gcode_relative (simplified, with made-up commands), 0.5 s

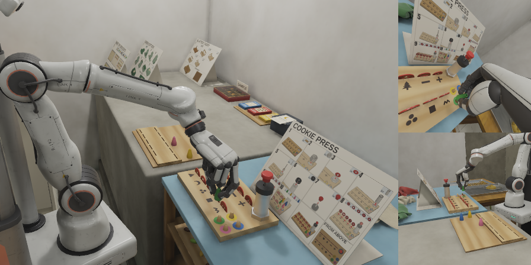R 398 -235 933, -10 -10 -99, 37 -93 6, 8, tips 21 53 176, 34 82 178, 9 83 178, -14 61 80, -31 59 72. Base. Camera -196 -792 1520, 60 67 -44, 76 -65 6

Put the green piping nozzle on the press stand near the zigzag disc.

G91 G1 X-13.4 Y-24.0 Z-29.2 A0.3 B-0.3 C-5.3 S0.0
